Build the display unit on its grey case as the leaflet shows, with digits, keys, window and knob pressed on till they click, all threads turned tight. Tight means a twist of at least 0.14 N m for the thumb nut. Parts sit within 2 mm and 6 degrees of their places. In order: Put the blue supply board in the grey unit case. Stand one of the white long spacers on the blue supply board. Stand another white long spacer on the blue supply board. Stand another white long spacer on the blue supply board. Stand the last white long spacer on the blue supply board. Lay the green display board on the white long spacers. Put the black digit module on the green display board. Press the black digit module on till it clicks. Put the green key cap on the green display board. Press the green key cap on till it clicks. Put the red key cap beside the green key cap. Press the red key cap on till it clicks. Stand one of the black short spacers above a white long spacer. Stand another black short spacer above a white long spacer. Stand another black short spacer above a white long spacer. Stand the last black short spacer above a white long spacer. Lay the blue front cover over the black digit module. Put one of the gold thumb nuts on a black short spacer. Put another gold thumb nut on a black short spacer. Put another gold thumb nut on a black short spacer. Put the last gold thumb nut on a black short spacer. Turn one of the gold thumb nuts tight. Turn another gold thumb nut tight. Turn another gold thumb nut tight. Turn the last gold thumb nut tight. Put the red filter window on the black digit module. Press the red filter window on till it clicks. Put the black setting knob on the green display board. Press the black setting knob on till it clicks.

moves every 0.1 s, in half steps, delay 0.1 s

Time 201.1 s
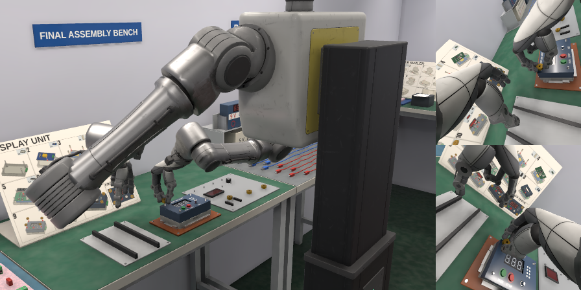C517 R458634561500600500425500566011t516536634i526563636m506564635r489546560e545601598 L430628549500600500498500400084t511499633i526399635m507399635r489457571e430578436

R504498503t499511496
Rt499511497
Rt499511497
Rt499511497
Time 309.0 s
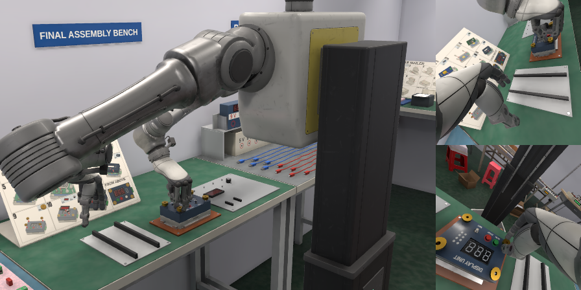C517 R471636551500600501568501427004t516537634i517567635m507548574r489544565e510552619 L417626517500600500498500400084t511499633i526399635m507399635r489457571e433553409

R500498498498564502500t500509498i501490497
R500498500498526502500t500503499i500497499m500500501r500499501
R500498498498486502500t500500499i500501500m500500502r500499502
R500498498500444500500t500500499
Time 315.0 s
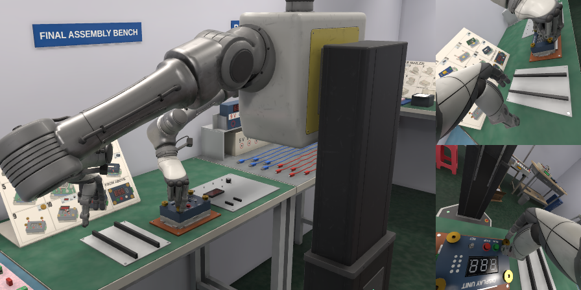C517 R470636551500600500552500414008t516534634i516568636m507548568r489547560e513553622 L417626517500600500498500400084t511499633i526399635m507399635r489457571e433553409

R502496498502384500500t500497500i500501500
R504498501502382500500i500501500
R504498501502378500500i500501500e435478416
R504500501502378498500
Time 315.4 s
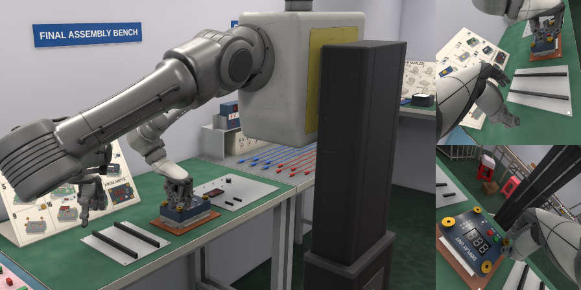C517 R470636551499600499598500479011t515532634i517569635m507548568r489547560e499549606 L417626516500600500498500400084t511499633i526399635m507399635r489457571e433553409

R504500501504384501500t500501500i500499500m500499512r500497511
R504500499504404501500t501504500i500496500e468478450
R504498501502432500500
R504498501502478500500t500504500i500496500
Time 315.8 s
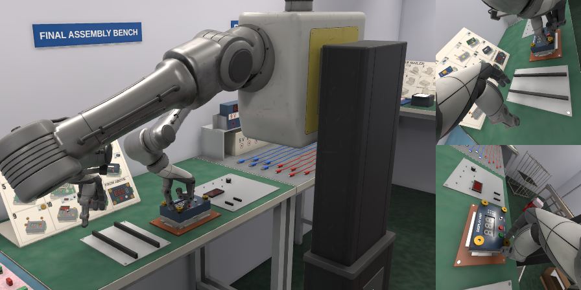C517 R470636551500600499586500551008t516533634i517568635m507547579r489544570e492545597 L417626517500600500498500400084t511499633i526399635m507399635r489457571e433553409

R504498501502522500500t500502499i500497499
R502498500500566500500t500508498i501492498m500500498r500500498
R502498500500598500500t501513496i502487496m500500496r500500497
R502498500500612500500t501513496i502487496r500500497e536522553
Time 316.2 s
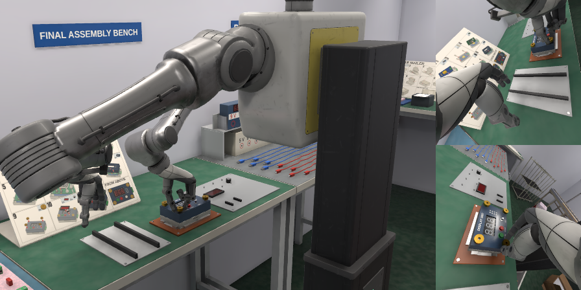C517 R470636551500600500593500538006t516534634i517566635m507547579r489544571e494546599 L417626517500600500498500400084t511499633i526399635m507399635r489457571e433553409

R502498500500616500500t501513496i502486495m500500497r500500497
R502498500498616500500t500513496m500500497r500500497e555518572
R502498500498614502500t500512496m500500497r500500497
R502498500498610502500t500513497m500500497r500501497
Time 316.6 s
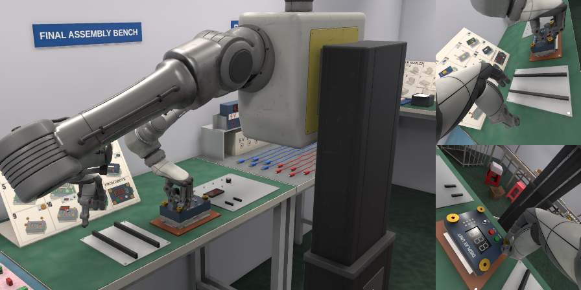C517 R471636551500600501591500459004t516536634i517565635m507548575r489544566e503551611 L417626517500600500498500400084t511499633i526399635m507399635r489457571e433553409

R502498500498604502500t500513497m500500497r500501497e571514571
R500498500498588502500t500513496i502487496m500500497r500501497
R500498500498564502500t501510497i502490497
R500498500498526502500t500503499i500496499m500500501r500500501
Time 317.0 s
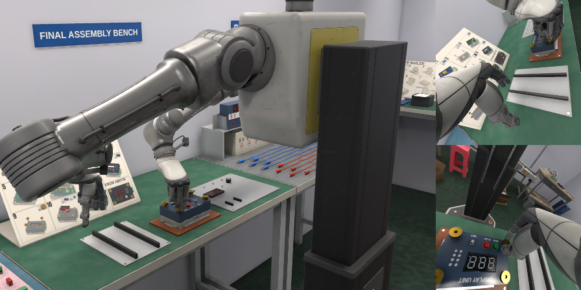C517 R471636551500600501536501407004t516536634i517565635m507548571r489545562e519553627 L417626517500600500498500400084t511499633i526399635m507399635r489457571e433553409

R502498500498486502500t500499500i499500500m500500502
R502498500500444500500
R500498498500414500500t500499500i500500499
R502496498500392500500t500499500i500500499e419482424
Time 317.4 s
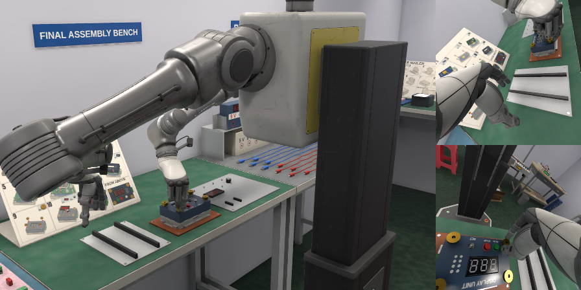C517 R471636551500600500545500410007t516535634i516568636m507548572r489545563e516553625 L417626517500600500498500400084t511499633i526399635m507399635r489457571e433553409

R504496501500384500500t499497500i500501499
R504496501502380500500
R504498501502378500500i500501500e433478414
R504500501502378500500
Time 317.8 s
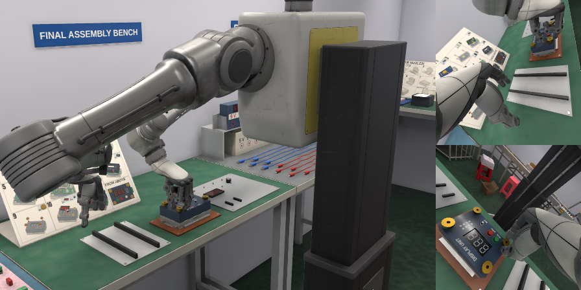C517 R470636551499600499598500478011t515532634i516569635m507548572r489545563e499549606 L417626517500600500498500400084t511499633i526399635m507399635r489457571e433553409

R504500501502382500500t500502500i500501501m499499508r500498508
R504498499502400498500t501505500i500497500
R504498501504432501500i500496500e477480466
R504498501502478500500t500504500i500495500
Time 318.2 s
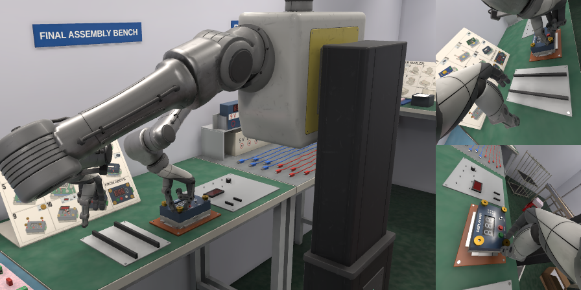C517 R470636551500600499589501545008t516533634i517570635m507546579r489543570e494546598 L417626517500600500498500400084t511499633i526399635m507399635r489457571e433553409

R504498501500520500500t500501500i499500500
R504500501500566500500t501506498i501495498m500500499r500500499
R502498500500596500500t501511496i502490496m500500497r500500497
R502498502500612500500t501514496i502487496m500500496e536522553
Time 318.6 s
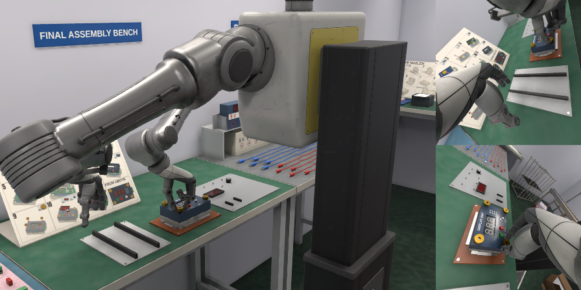C517 R471636551499600500596500528005t516535634i517567635m507547580r489543570e496548601 L417626517500600500498500400084t511499633i526399635m507399635r489457571e433553409

R502498500500616500500t501513496r500500497
R502496500498616500500t501513496m500500497r500500497
R502496500498616500500t501513496m500500497r500500497e566518578
R502498500498612502500t501513496m500500497r500500497
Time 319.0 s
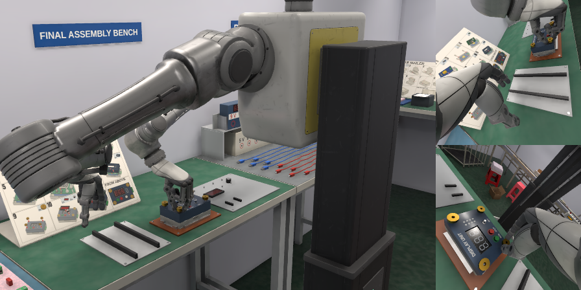C517 R470636551500600501591501459004t516536634i517566635m507547576r489543567e503551611 L417626517500600500498500400084t511499633i526399635m507399635r489457571e433553409

R502498500498604502500t501512496m500500497r500501497
R502496500498586502500t501512496m500500497r500501497e564510557
R502498500498564502500t500509497i501491497
R502498498498526502500t500503499i500497499m500500501r500499501
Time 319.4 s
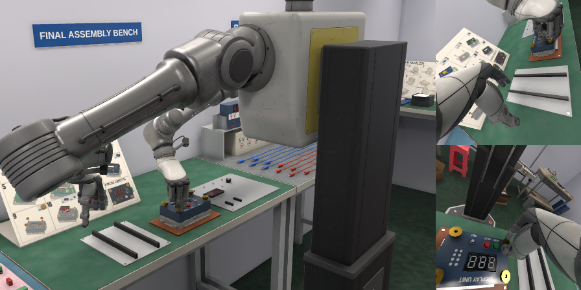C517 R470636551500600501541501409004t516536634i517566635m507547572r489544563e517553625 L417626517500600500498500400084t511499633i526399635m507399635r489457571e433553409

R502498498498486502500t500499500i500501500m500500502r500499502
R502496500500444500500
R502496500500414500500i500501500
R502496498500394500500t500499500e421482426
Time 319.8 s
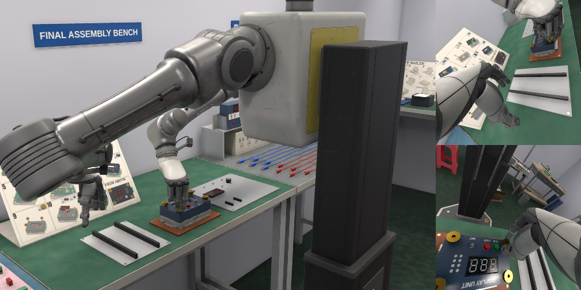C517 R470636551500600500545500411007t516535634i517568635m507547573r489543564e516553625 L417626517500600500498500400084t511499633i526399635m507399635r489457571e433553409

R502498498500384500500t500498500i500501500
R504498501502380500500
R504498501502378500500e435476416
R504498501502378500500t500498500m500500502r500500503
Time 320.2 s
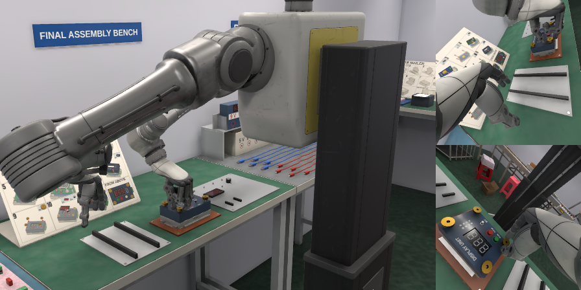C517 R470636551499600499595500468009t516533634i517569635m507547573r489543564e502551610 L416626517500600500498500400084t511499633i526399635m507399635r489457571e433553409

R504498501504382499500t500501500i500499500m500500507r500500507
R504498501504404499500t501504500i500496500
R502498500502432500500
R504500501502478500500t500501500i500495500e490490486
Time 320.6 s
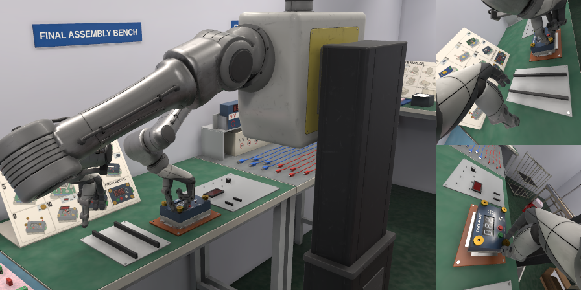C517 R470636551500600500589500545008t516533634i517568635m507547579r489543570e493546598 L417626516500600500498500400084t511499633i526399635m507399635r489457571e433553409

R504498501502520500500t500502499i500497499
R502498500500566500500t500508498i501492497m500500498r500501498
R502498500500598500500t501514496i502488496m500500496r500500497
R502498502500612500500t501514496i502488496r500500497e538524553
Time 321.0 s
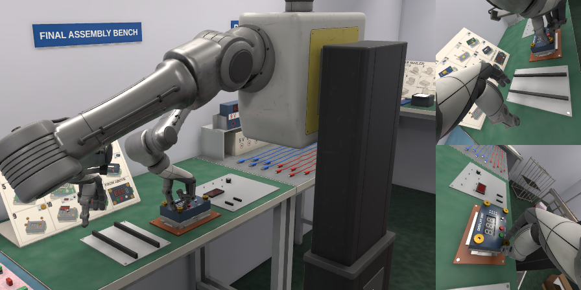C517 R471636551500600500593500537006t516534634i517566635m507547580r489543570e494546599 L417626517500600500498500400084t511499633i526399635m507399635r489457571e432553409

R502498500500614500500t501513496i502487496m500500497r500500497
R502498500498616502500t501513496m500500497r500500497e555518572
R502498500498614502500t501512496m500500497r500500497
R502498500498612502500t501512496m500500497r500501497
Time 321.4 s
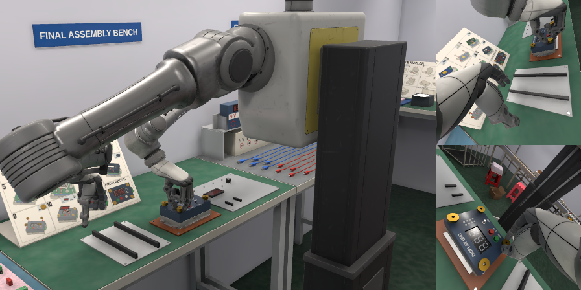C517 R470636551500600501587501450004t516536634i517566635m507548574r489544566e506551615 L417626517500600500498500400084t511499633i526399635m507399635r489457571e433553409

R502498500498604500500t501512497m500500497r500501497e571516571
R502498500498588502500t501512497m500500497r500501497
R502498500498566502500t501512496m500500497
R502498500498538502500t501513496m500500497r500501498
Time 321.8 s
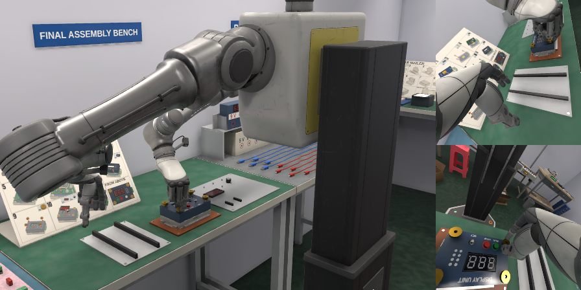C517 R471636551500600501541501409004t516536634i517565635m507548571r489545562e517553625 L417626517500600500498500400084t511499633i526399635m507399635r489457571e433553409

Rt500511497i501489497m500501498
Rt500506498i501494498m500501498r500502499
Rt500505499i501495499m500501500r500501500
Rt500504499i501496499m500500501r500500501
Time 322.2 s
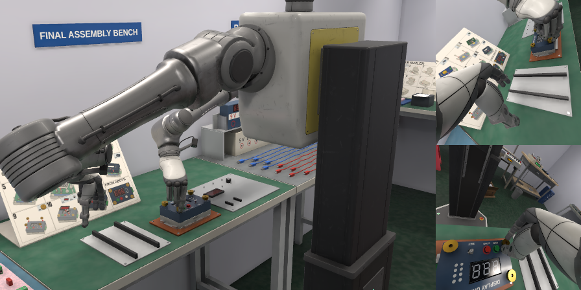C517 R470636551500600500526500403006t516535634i517566635m507549568r489546560e521554628 L417626517500600500498500400084t511499633i526399635m507399635r489457571e433553409

R502498500500488500500t500502500i500498500m500500501r500499500
R502498500500472500500t500501500i499500500
R502498500500442500500t500499500
R502498498500414500500i500500499e431486440
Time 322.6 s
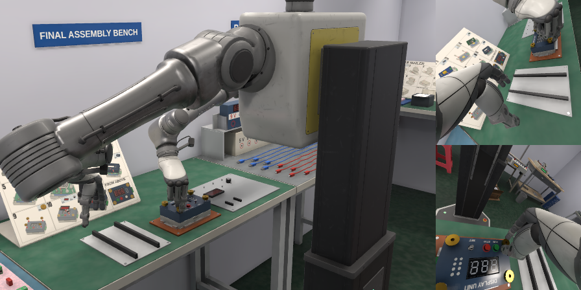C517 R470636551500600500538500408007t516535634i516568636m507549569r489546560e519554627 L417626517500600500498500400084t511499633i526399635m507399635r489457571e433553409

R502498498502392500500i500500499
R502498498502384500500t500498499i500502499
R504498501502380500500t500498500i500502500e425480413
R504498501502380500500
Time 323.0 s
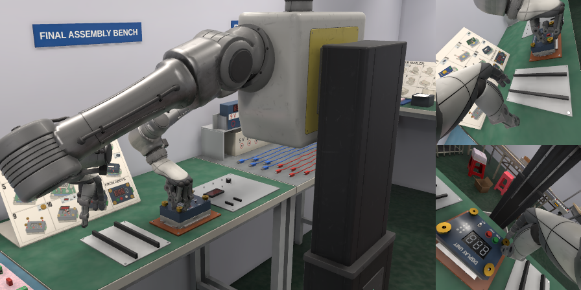C517 R470636551499600499591500459010t516533634i516569635m507549569r489546560e505551614 L416626516500600500498500400084t511499633i526399635m507399635r489457571e433553409

R504498501502380500500t500499500m500500502r500499505
R504498501502384498500t500501500i500499500m499498512r500498511e456476434
R504498501504404499500t500504500i500496500
R502500500504432501500
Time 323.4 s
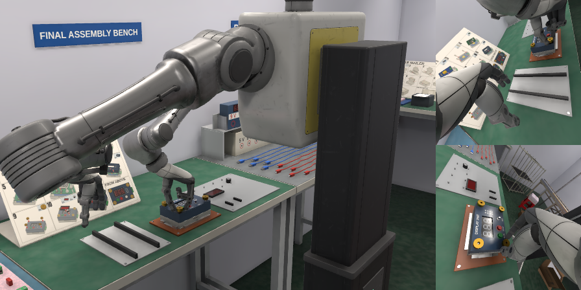C517 R470636551500600499592500539010t516532634i516570635m507547576r489544568e495547600 L417626517500600500498500400084t511499633i526399635m507399635r489457571e433553409

R504500501502478500500t500504500i500495500m500501502
R504498501500522500500t500501500i500499500
R504498501500566500500t500505498i501494498m500500498r500500499
R502498500500596500500t501511496i502489496m500500496r500500497e528522539
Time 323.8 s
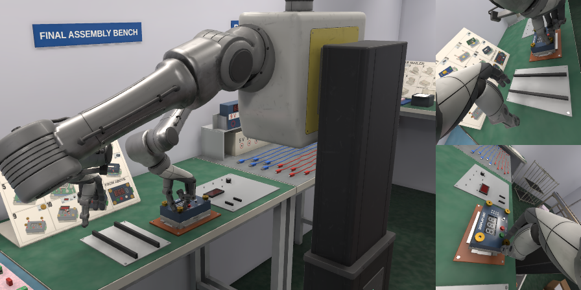C517 R471636551500600500589500545007t516534634i517567636m507547580r489544571e493545597 L417626517500600500498500400084t511499633i526399635m507399635r489457571e433553409

R502500500500612500500t501514496i502486496
R502498500500616500500t501513496i502488496m500500497r500500497e546520564
R502498500500616502500t501512496m500500497r500500497
R502498500498616502500t501512496m500500497r500500497e564518578
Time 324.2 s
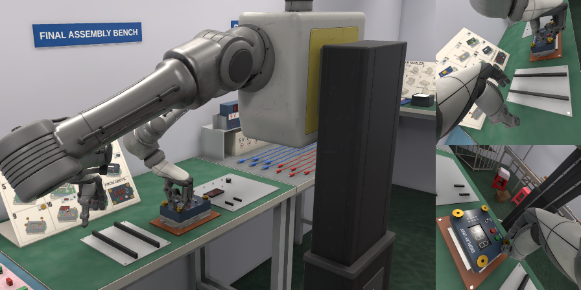C517 R470636551500600501595500469004t516536634i517566635m507547576r489544567e500550607 L417626517500600500498500400084t511499633i526399635m507399635r489457571e433553409

R502498500498612502500t501512497m500500497r500500497
R502498500498604500500t501512497m500500497r500501497
R502498500498586502500t501512497m500500497r500501497
R502498500498564502500t501509497i501491497e548506540
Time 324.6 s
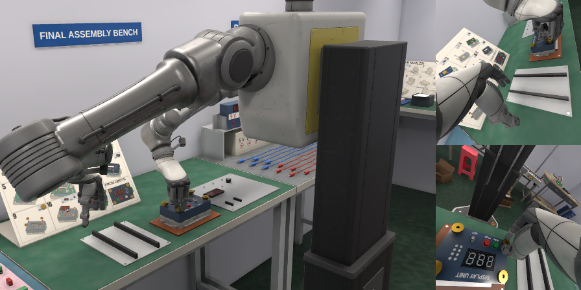C517 R470636551501600501547501412004t516536634i517566635m507547572r489544563e514553622 L417626517500600500498500400084t511499633i526399635m507399635r489457571e433553409

R502498500498526502500t500503499i500497499m500500501r500499501
R502498500498488502500t500499500i500501500m500500502r500499502
R502498498500444502500
R502496498500414500500t500499500
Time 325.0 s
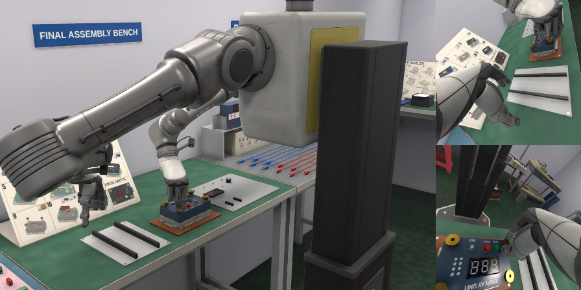C517 R470636551500600500545500411007t516535634i517568635m507547573r489544564e516553625 L417626517500600500498500400084t511499633i526399635m507399635r489457571e433553409

R502496500500394500500t500499500i500500499e419484424
R502496500500384500500t500499500i500501500
R502498500502380500500i500501500
R504498501504378501500e435478416
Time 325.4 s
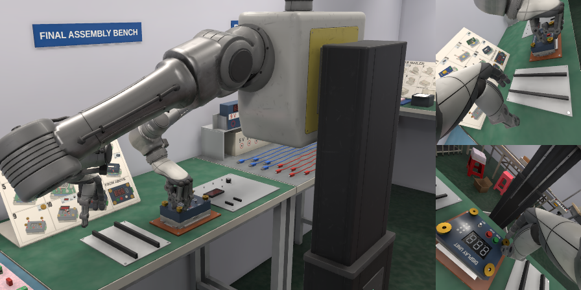C517 R470636551499600499591500458008t516533634i517569635m507547573r489544564e505551614 L416626517500600500498500400084t511499633i526399635m507399635r489457571e433553409

R504498501504378501500
R504498501502384500500t500501500i499500500m500500507r500500507e454474434
R504500501502404498500t500504500i499497500
R504500501502432500500
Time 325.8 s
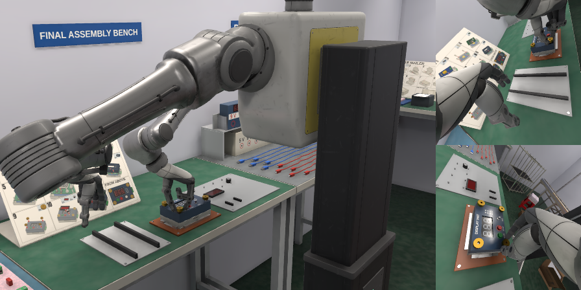C517 R470636551500600499592501539008t516534634i517569635m507547577r489543568e495547600 L417626517500600500498500400084t511499633i526399635m507399635r489457571e433553409

R504500501502476500500t500499500i500496500
R504498501502522500500t500502499i500498499
R502498500502566500500t500508498i501492498m500500498r500500498
R502498500500598500500t501514496i502488496m500500496r500500497e526520539
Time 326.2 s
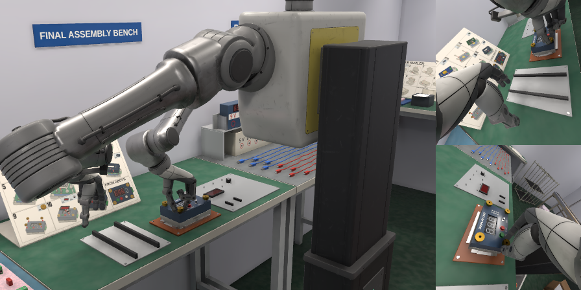C517 R471636551500600500590500545007t516534634i517567635m507547580r489544571e493545597 L417626517500600500498500400084t511499633i526399635m507399635r489457571e433553409

R502498500500612500500t501514496i502488496r500500497
R502498500500614500500t501514496i502488496m500500497r500500497
R502498500498616502500t501513496m500500497r500500497e555522572
R502498500498614502500t501513496m500500497r500500497
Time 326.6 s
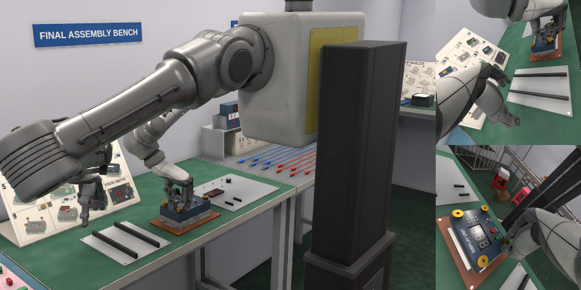C517 R470636551500600501595500469004t516536634i517566635m507548575r489544567e500550607 L417626517500600500498500400084t511499633i526399635m507399635r489457571e433553409

R502498500498612502500t501513496m500500497r500501497
R502498500498604502500t501513496m500500497r500501497e573514571
R500498500498586502500t501513496m500500497r500501497
R502498500498564502500t500510497i501491497
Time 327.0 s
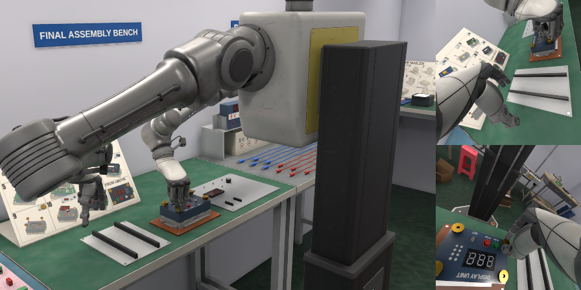C517 R470636551500600501547501412004t516537634i517566635m507548571r489545563e514553623 L417626517500600500498500400084t511499633i526399635m507399635r489457571e433553409

R502498498498526502500t500503499i500497499m500500501r500500501
R502498498498486502500t500499500i500501500m500500502
R500498498500444500500
R500496498500414500500i500501500
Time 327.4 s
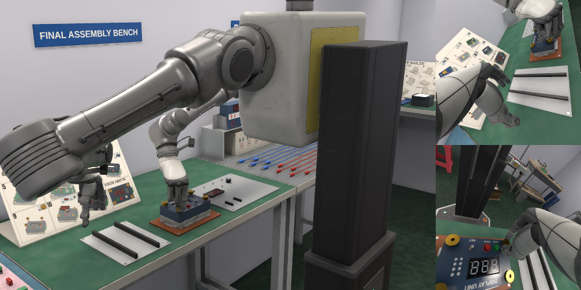C517 R470636551500600500538500408006t516535634i517568635m507548572r489545563e519554627 L417626517500600500498500400084t511499633i526399635m507399635r489457571e433553409

R502496498500394500500t500499500e421482426
R504496501500382500500t500499500i500501500
R506498501502378500500t500498500
R506498501502378500500t500499500e435478416
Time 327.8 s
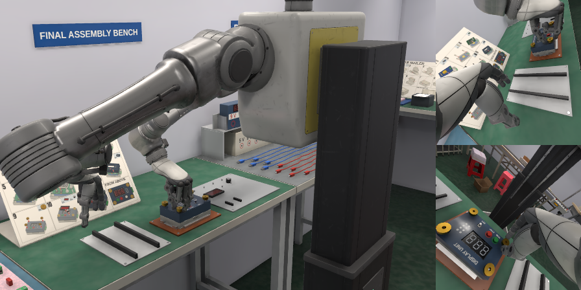C517 R470636551499600499591500459008t516534634i517569635m507548572r489545563e505551614 L416626517500600500498500400084t511499633i526399635m507399635r489457571e433553409

R504498501502378500500t500498500m500500502r500499502
R504498501502384500500t500501500i499499500m499499508r500498508
R504500501504404499500t501504500i500496500e468478450
R504500501504432501500r500500505
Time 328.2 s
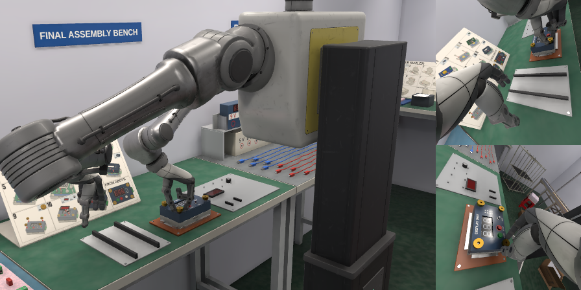C517 R471636551500600499592501538009t516533634i516569635m507547577r489543569e495547600 L417626517500600500498500400084t511499633i526399635m507399635r489457571e433553409

R504498501502476500500t500499500i501495500
R504498501500520500500t500502499i500497499
R502498502500566500500t501508497i501492497m500500498r500500498
R502498500500598500500t502515496i502488496m500500496r500500497e526522537
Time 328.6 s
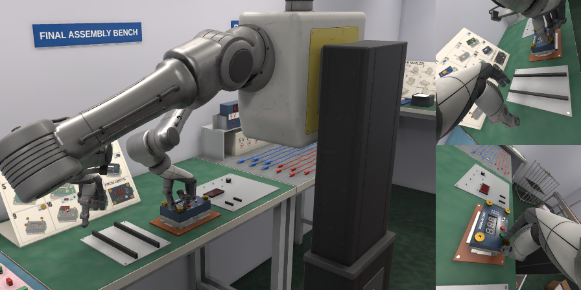C517 R471636551500600500589500545007t516534634i517566635m507547580r489544571e493545597 L417626517500600500498500400084t511499633i526399635m507399635r489457571e433553409

R502498500500614500500t501514496i502488496r500500497
R502498500500616500500t501513496m500500497r500500497
R502498500498616500500t501512497m500500497r500500497e555520572
R502498500498614500500t501512497m500500497r500500497
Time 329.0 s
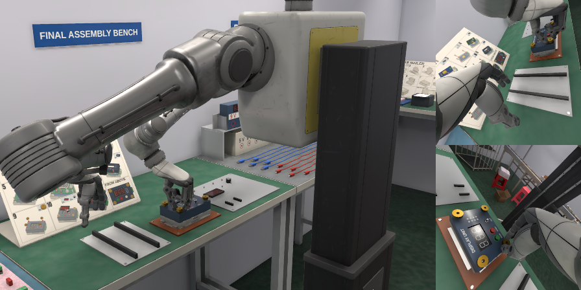C517 R470637551500600501595501468004t516536633i517566635m507547576r489544567e500550608 L417626517500600500498500400084t511499633i526399635m507399635r489457571e433553409

R502498500498610502500t501512497m500500497r500500497
R502498500498604502500t501512496m500500497r500501497e573514571
R502498500498588502500t501512496m500500497r500501497
R502498500498568502500t501512496m500500497r500501497
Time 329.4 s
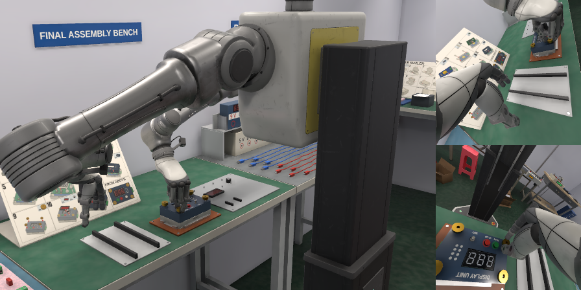C517 R470636551500600501547501412004t516536634i517566635m507547572r489544563e514553623 L417626517500600500498500400084t511499633i526399635m507399635r489457571e433553409

R500498500498538502500t501512497i502487496m500501497r500501498
Rt501509497i501489496
Rt500505498i500494498r500502499
Rt500507498i500493498
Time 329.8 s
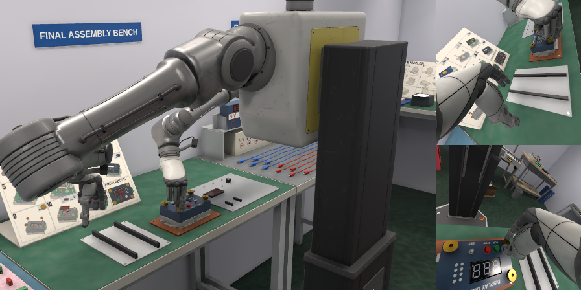C517 R470637551500600500525500403005t516536634i517566635m507548568r489545561e521554628 L417626517500600500498500400084t511499633i526399635m507399635r489457571e433553409

Rt501506498i501494498
R502498500500488500500t500502500i500498500r500499500
R502498500500470500500t500500501i501500500r500499501
R502496498500440500500t500499500i500500499
R502496498500414500500i500500499e431486442
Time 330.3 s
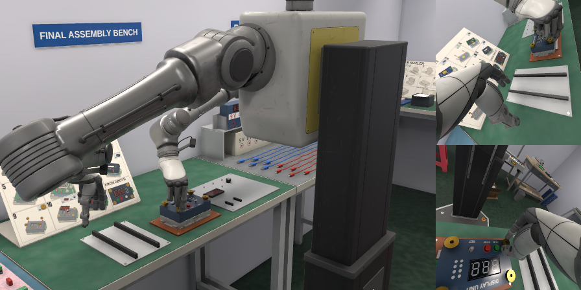C517 R470636551500600500538500408007t516535634i517568635m507548568r489546561e517554625 L417626517500600500498500400084t511499633i526399635m507399635r489457571e433553409

R502498500500394500500t500499500i500500499
R502498500502384500500t500499500i500501500
R504496501502380500500e425478413
R506496499502376500500
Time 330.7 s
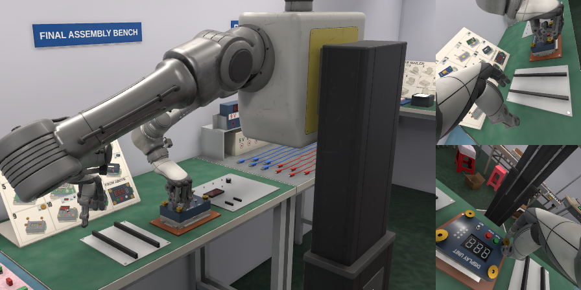C517 R470637551499600499586500448009t516534634i517569635m507548568r489546561e506552614 L416626517500600500498500400084t511499633i526399635m507399635r489457571e433553409

R504498501502378498500
R504500501502382498500t500501500i499501500m500499512r500497510e454474434
R504500501502402500500t501504500i500498500
R504498501502430500500r500499508
